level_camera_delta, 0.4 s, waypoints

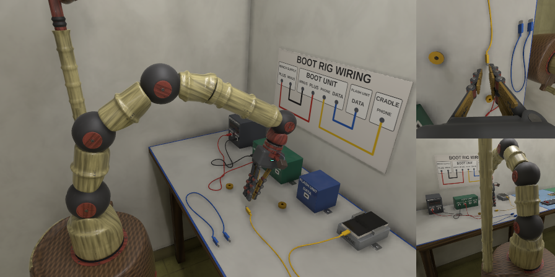R 144 648 842, -34 93 -12, -88 -36 -32, 17. Base. Camera 1529, -1 45 89, 100 2 0

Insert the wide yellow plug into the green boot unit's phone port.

R508518463498500506500 B500500500
